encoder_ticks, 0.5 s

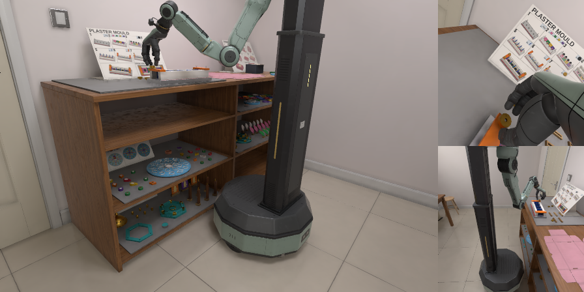R joints -52 21 110 -28 -103 36, 485 394 991, 0 0 -100, 100 5 0, 36, tips 19 29 149, 31 84 150, 8 84 150, -14 49 80. Torso joints 678. Base. Camera -679 1173 1045, 62 -70 -35, -74 -67 2
1451,2286,3298,1728,876,2460,36,19,29,149,31,84,150,8,84,150,-14,49,80,678,0,0,2048

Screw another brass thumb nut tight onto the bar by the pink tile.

1543,2302,3311,1893,932,2233,36,19,29,148,31,84,150,8,84,150,-14,48,79,678,0,0,2048
